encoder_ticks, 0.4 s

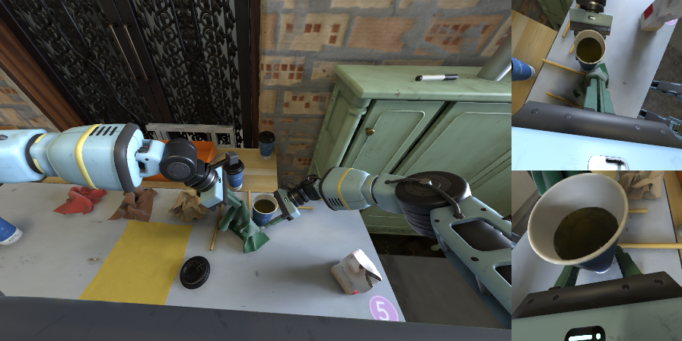R joints 97 16 -127 59 -2 53 60, 494 -10 53, -28 80 -53, 94 34 1, 62. L joints 117 42 -109 116 91 -45 -5, 444 77 210, 10 -49 -87, -98 -22 0, 2. Torso joints 460. Base. Head 3 45. Camera 161 4 629, 71 4 -71, 5 -100 0
3154,2224,603,2718,2028,2647,2730,62,3377,2528,809,3373,3087,1533,1986,2,460,0,0,2048,2083,2561

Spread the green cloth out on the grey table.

3154,2225,604,2719,2029,2648,2729,60,3377,2528,809,3373,3087,1533,1987,4,460,0,0,2048,2083,2561
